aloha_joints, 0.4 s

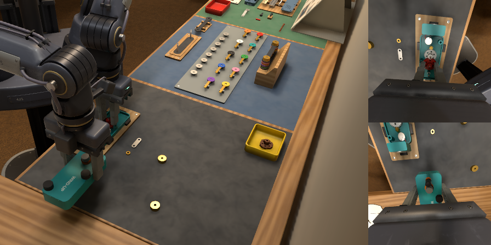R joints -9 66 42 55 -54 85 -85, 582 22 73, 0 0 -100, 74 67 0, 57. L joints -12 30 8 111 -31 50 -7, 409 115 38, 0 0 -100, -74 -67 0, 23. Torso joints 475. Base. Camera 1118 -32 643, -68 34 -65, 39 92 7
[-0.201, 0.523, 0.135, 1.942, -0.533, 0.873, -0.129, 0.21, -0.154, 1.151, 0.724, 0.955, -0.950, 1.490, -1.490, 0.52, 0.475, 0.000, 0.000, 0.000]

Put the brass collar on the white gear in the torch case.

[-0.196, 0.492, 0.153, 1.880, -0.500, 0.958, -0.173, 0.21, -0.155, 1.150, 0.724, 0.955, -0.951, 1.491, -1.490, 0.48, 0.475, 0.000, 0.000, 0.000]
